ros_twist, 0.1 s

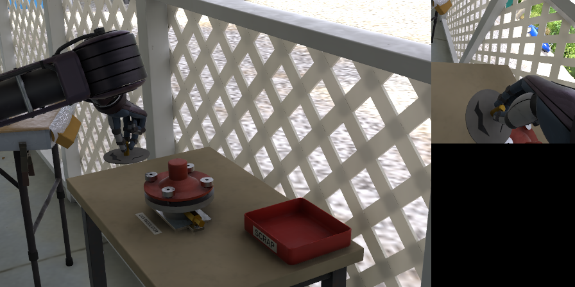R 479 -135 133, 0 0 -100, 97 26 0, 3, tips 12 32 105, 21 50 106, 5 47 105, -8 35 48, -18 34 44. Base. Camera -300 -1114 613, 68 64 -36, 67 -74 -3

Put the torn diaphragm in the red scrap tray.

twist: {linear: {x: 0.033, y: -0.127, z: 0.198}, angular: {x: 0.01, y: 0.00, z: -0.27}}
gripper: {position: 0.000}
thumb: {thumb_x: 0.000, thumb_y: 0.000, thumb_z: 0.000}
index: {index_x: 0.000, index_y: 0.000, index_z: 0.000}
middle: {middle_x: 0.000, middle_y: 0.000, middle_z: 0.000}
ring: {ring_x: 0.000, ring_y: 0.000, ring_z: 0.000}
little: {little_x: 0.000, little_y: 0.000, little_z: 0.000}
cmd_vel: {linear: {x: 0.000, y: 0.000}, angular: {z: 0.00}}
